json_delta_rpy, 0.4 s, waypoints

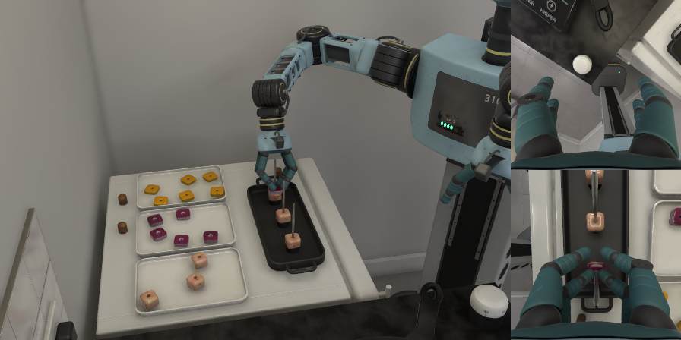R 372 -334 76, 23 33 -92, 82 -57 0, 11, tips 19 -14 131, 19 13 131, -19 10 130, -19 -10 130. L 398 164 284, 0 0 -100, 0 -100 0, 112, tips 19 66 131, 19 -66 131, -19 -66 131, -19 66 131. Base. Camera 1164 384 837, -59 -59 -56, -70 71 -1

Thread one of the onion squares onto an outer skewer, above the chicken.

{"right": {"position": {"x": 1.4, "y": 0.6, "z": 19.9}, "rotation": {"roll": 0.5, "pitch": 0.1, "yaw": 0.0}, "grip": 0.41, "thumb": {"thumb_x": 0.0, "thumb_y": -17.7, "thumb_z": 0.0}, "index": {"index_x": 0.0, "index_y": 17.8, "index_z": 0.0}, "middle": {"middle_x": 0.0, "middle_y": 31.6, "middle_z": 0.7}, "ring": {"ring_x": 0.0, "ring_y": -30.3, "ring_z": 0.9}}, "left": {"position": {"x": 1.4, "y": -0.7, "z": -0.3}}, "base": {"forward": 0.1, "left": 0.0, "turn_left": 0.0}}
